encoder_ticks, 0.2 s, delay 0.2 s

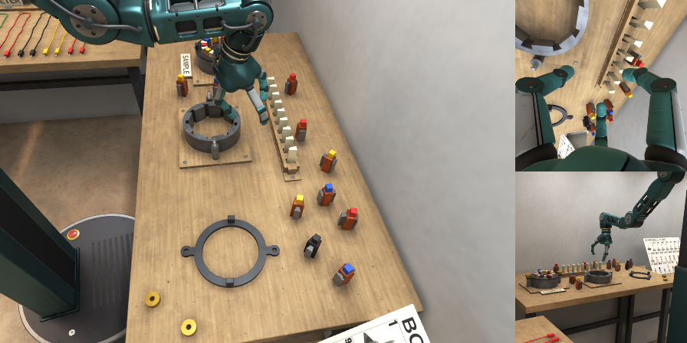R joints 7 37 58 8 -114 13, 586 -56 151, 33 -6 -94, 88 -33 34, 79, tips 0 -54 153, 39 22 153, -39 22 153. Torso joints 844. Base. Camera 383 -616 665, 23 58 -78, 95 -32 5
2133,2466,2707,2134,752,2196,79,0,-54,153,39,22,153,-39,22,153,844,0,0,2048

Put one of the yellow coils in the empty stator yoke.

2094,2434,2756,2245,755,2368,45,0,-37,153,22,13,153,-22,13,153,844,0,0,2048
